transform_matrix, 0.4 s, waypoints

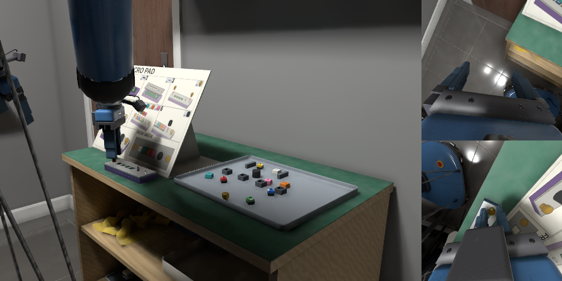R 499 75 48, 0 0 -100, 97 25 0, 22. L 445 350 148, 44 16 -88, -12 -96 -24, 94. Camera -311 -495 329, 91 32 -25, 33 -94 0
right matrix: -0.253 0.967 -0.001 0.499 0.967 0.253 -0.004 0.075 -0.003 -0.002 -1.000 0.048; gripper: 0.022
left matrix: 0.889 -0.118 0.442 0.445 -0.208 -0.965 0.161 0.350 0.408 -0.235 -0.882 0.148; gripper: 0.094

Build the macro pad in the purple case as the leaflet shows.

right matrix: -0.330 0.944 -0.001 0.499 0.944 0.330 -0.004 0.075 -0.003 -0.002 -1.000 0.048; gripper: 0.000
left matrix: 0.889 -0.118 0.442 0.445 -0.209 -0.965 0.161 0.350 0.408 -0.235 -0.882 0.148
